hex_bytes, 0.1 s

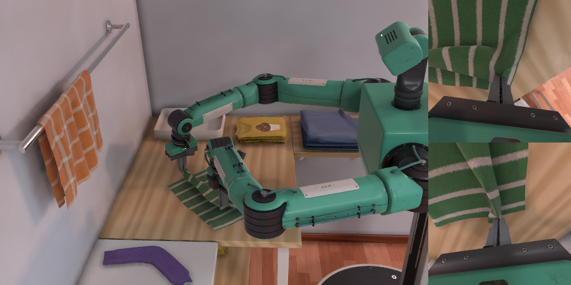R -175 963 1437, -7 99 12, -82 1 -57, 2. L -22 960 1217, 0 100 0, 57 0 -82, 2. Base. Camera 1807, -3 51 86, 100 6 0

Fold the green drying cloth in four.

81285184C8017EC802FD37A9803853800800800FDE800800800
